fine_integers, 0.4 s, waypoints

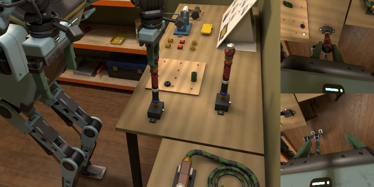R 382 -387 368, 0 0 -100, 0 -100 0, 110. L 522 -68 246, 0 0 -100, -10 -99 0, 33. Base. Camera 750 -844 741, -27 74 -62, 95 29 -7
38163,-38703,36825,-31414,-1,-23,11000,52235,-6776,24587,31347,-1618,-54,3303,0,0,0

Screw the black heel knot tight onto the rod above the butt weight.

38188,-38685,36817,-31412,1,-18,11000,52358,-6727,24591,27435,-15256,79,0,2,6,1
